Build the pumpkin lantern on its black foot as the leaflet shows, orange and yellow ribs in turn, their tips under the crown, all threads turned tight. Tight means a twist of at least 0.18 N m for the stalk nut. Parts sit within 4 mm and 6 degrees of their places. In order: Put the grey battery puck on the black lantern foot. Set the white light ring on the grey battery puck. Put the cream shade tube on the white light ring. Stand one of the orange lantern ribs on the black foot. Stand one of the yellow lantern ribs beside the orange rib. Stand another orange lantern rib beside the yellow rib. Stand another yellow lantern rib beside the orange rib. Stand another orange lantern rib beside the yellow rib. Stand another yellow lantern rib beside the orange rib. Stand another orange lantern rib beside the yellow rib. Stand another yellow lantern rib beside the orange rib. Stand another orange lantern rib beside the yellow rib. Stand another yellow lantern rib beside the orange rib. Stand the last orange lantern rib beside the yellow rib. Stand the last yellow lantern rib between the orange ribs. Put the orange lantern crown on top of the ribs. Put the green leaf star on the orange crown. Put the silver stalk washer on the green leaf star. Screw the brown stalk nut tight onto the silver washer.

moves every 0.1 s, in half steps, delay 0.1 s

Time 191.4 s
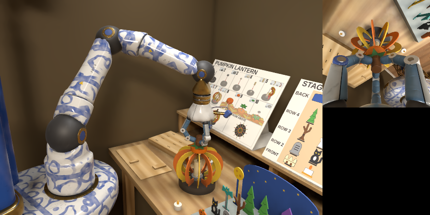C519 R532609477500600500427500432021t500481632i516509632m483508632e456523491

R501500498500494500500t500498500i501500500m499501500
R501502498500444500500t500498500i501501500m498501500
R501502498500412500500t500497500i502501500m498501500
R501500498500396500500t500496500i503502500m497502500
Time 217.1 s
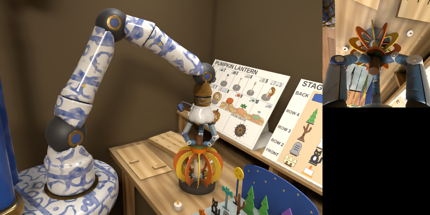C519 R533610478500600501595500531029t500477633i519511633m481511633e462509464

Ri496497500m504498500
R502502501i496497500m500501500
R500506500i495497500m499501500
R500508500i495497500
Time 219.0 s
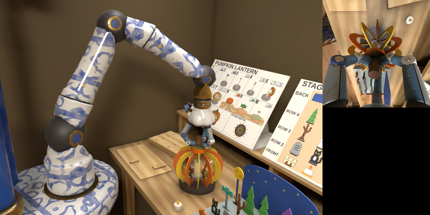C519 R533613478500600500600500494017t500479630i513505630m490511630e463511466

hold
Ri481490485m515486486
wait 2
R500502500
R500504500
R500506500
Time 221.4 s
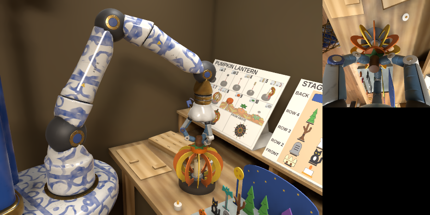C519 R533607478500600501599500488024t500475630i515507631m486513631e461510466

R470426487500502500500t500494501i509506501m490503501
R451424479499504502500t500495502i507505501m492503501
R443426476499506502500t500494503i507505502m492503502
R447434478499506502500t500498502m495502502
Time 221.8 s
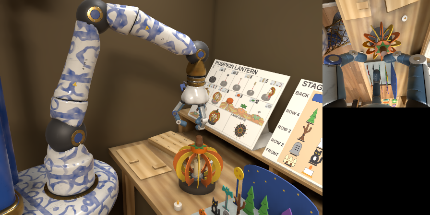C519 R525591475500600501599500486043t500468633i525514632m475515632e451503457

R459452485499504502500
R473470490
R486486495
hold
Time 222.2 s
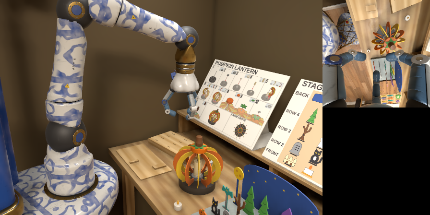C519 R517581471500600501599500483049t500467634i528516633m472517633e442499445

hold
hold
hold
hold
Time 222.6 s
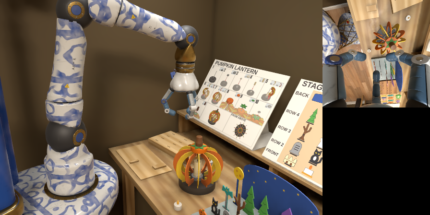C519 R517581471500600501599500483049t500467634i528516633m472517634e442499445

hold
hold
hold
hold
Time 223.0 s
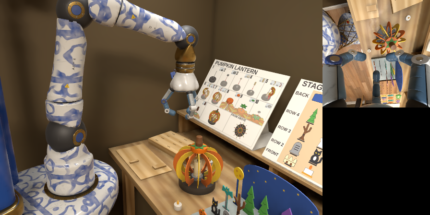C519 R517581471500600501599500483049t500467634i528516633m472517634e442499445

hold
hold
hold
hold
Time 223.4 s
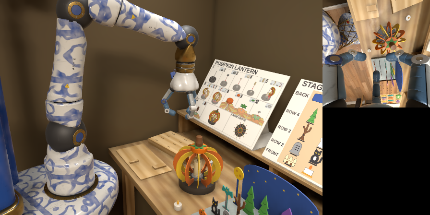C519 R517581471500600501599500483049t500467634i528516633m472517634e442499445

done
